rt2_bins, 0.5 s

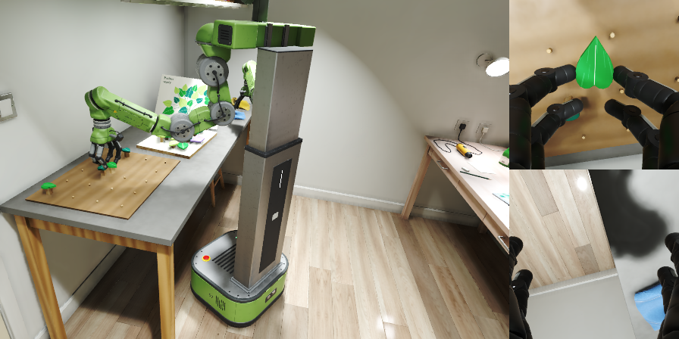R 410 -429 135, 0 0 -100, 97 24 0, 126, tips 18 -74 147, 18 74 147, -18 74 147, -18 -74 147. L 307 531 111, 0 0 -100, -26 97 0, 31, tips 18 24 147, 18 -24 146, -18 -18 146, -18 19 145. Base. Camera -820 1069 714, 53 -72 -45, -77 -63 10

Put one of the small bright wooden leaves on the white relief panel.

0 128 128 128 128 128 128 0 128 128 128 128 128 128 128 128 128 128 128 128 135 120 130 129 128 112 221 128 128 128 128 128 128 128 128 128 128 128 128 128 128 128
